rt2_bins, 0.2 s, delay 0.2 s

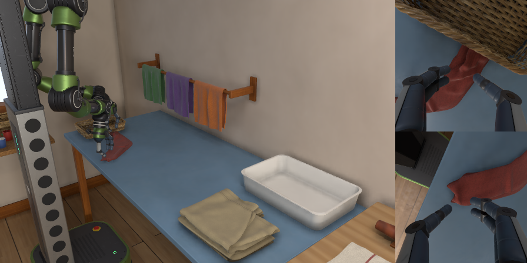R 198 -97 60, 24 16 -96, 79 54 29, 34, tips 0 -26 146, 12 25 146, -12 25 146. L 351 177 65, 0 0 -100, 93 37 0, 42, tips 0 31 145, 12 -28 146, -12 -29 146. Base. Camera -375 -1677 811, 54 75 -38, 80 -60 -3

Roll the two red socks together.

0 136 116 137 130 121 121 186 128 128 128 128 128 128 128 128 128 113 122 133 128 128 143 148 128 128 128 128 128 128 128 128 128 128 128 128
